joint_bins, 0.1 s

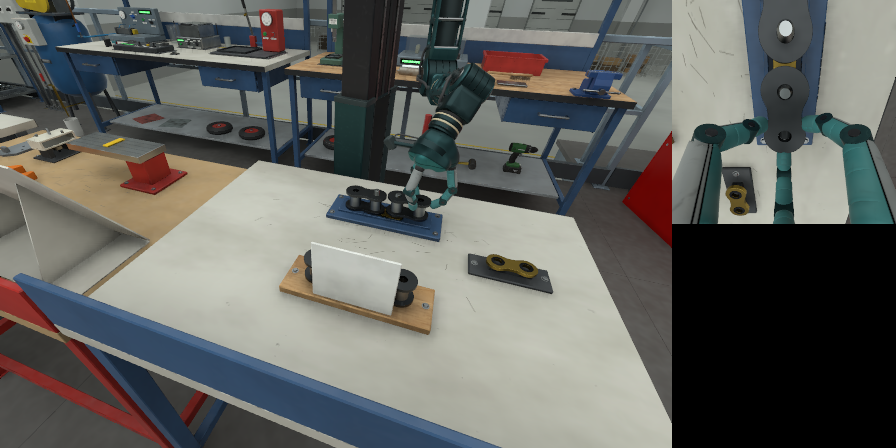R joints 62 0 106 -30 -78 -136, 189 -331 72, -3 0 -100, 31 95 -1, 41, tips 0 -29 152, 27 15 152, -23 14 151. Torso joints 828. Base. Camera 313 -929 441, -40 69 -61, 86 51 2

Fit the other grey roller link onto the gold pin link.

128 128 126 128 130 129 45 128 128 128 128 128 128 128 128 128 128 128 128 128
